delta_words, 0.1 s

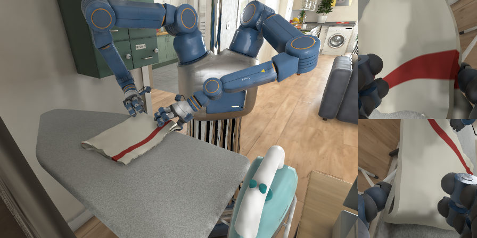R -177 353 742, 41 49 -77, -27 -74 -61, 44, tips 0 -34 116, 15 32 118, -15 33 118. L -59 359 651, -81 57 -13, 44 74 50, 64, tips 0 44 116, 15 -43 118, -15 -43 117. Camera 1254, -2 46 89, 100 4 0

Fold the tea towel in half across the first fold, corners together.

R right 1 up 3 away 2 close 11t500506500i500494500m500494500 L right 2 up 5 away 1 close 9t500495500i500505500m500505500
